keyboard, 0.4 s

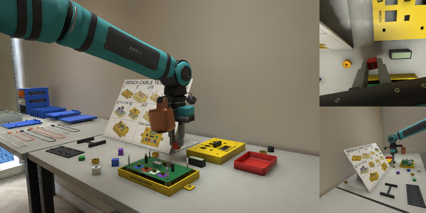R 49 219 756, 0 100 0, 85 0 -53, 21. Camera 281, 0 13 99, 100 3 0

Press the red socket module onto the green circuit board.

> a32 r19 s48 q27 x11
